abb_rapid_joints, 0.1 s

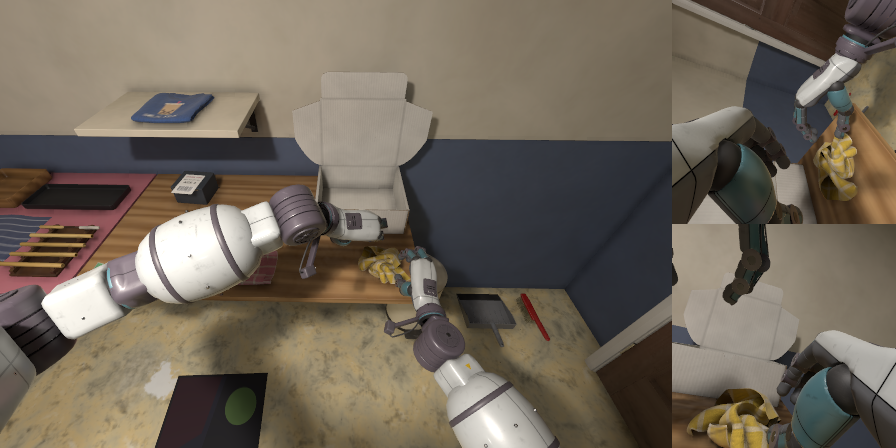R joints 14 25 -22 106 -53 -29 95, 697 -186 838, 76 19 -62, 65 -29 70, 38, tips 22 29 153, 30 87 154, 6 87 154. L joints 68 35 -67 112 40 -50 -19, 689 -50 971, 59 0 -81, -13 99 -9, 49, tips 21 -23 154, 30 -93 155, 6 -93 155. Torso joints 524. Base. Head 0 43. Camera 165 0 1504, 73 0 -68, 0 -100 0
T_ROB_R: MoveAbsJ [13.6,24.7,-22.1,106.5,-53.1,-29.2,95.2], vmax, fine, tool0;
T_ROB_R: g_MoveTo 37.6;
T_ROB_R: Set_thumb [21.5,29.0,153.1];
T_ROB_R: Set_index [30.0,87.1,154.4];
T_ROB_R: Set_middle [5.6,86.8,154.3];
T_ROB_L: MoveAbsJ [68.3,35.3,-66.9,112.4,39.7,-50.4,-19.4], vmax, fine, tool0;
T_ROB_L: g_MoveTo 49.4;
T_ROB_L: Set_thumb [20.9,-23.2,153.6];
T_ROB_L: Set_index [30.0,-92.8,154.8];
T_ROB_L: Set_middle [5.6,-93.1,154.9];
Set_torso [523.8];
Set_base [0.0,0.0,0.0];
Set_head [0.0,43.1];

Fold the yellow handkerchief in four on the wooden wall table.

T_ROB_R: MoveAbsJ [14.3,24.5,-22.0,105.4,-53.1,-28.6,95.3], vmax, fine, tool0;
T_ROB_R: g_MoveTo 37.9;
T_ROB_R: Set_thumb [21.5,28.6,153.2];
T_ROB_R: Set_index [29.6,87.1,154.5];
T_ROB_R: Set_middle [5.5,86.8,153.9];
T_ROB_L: g_MoveTo 49.7;
T_ROB_L: Set_thumb [21.0,-22.9,153.6];
T_ROB_L: Set_index [30.0,-92.1,154.7];
T_ROB_L: Set_middle [5.6,-92.3,154.9];
Set_head [-0.2,43.1];
